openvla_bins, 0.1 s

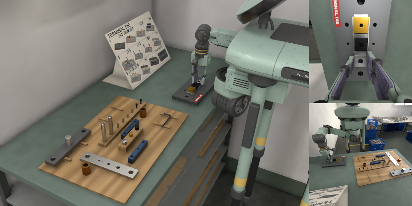R 222 -115 1673, -1 84 53, -86 -28 43, 30. Base. Camera 1707, 1 -84 -54

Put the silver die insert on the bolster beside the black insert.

128 128 128 128 128 128 85 128 128 128
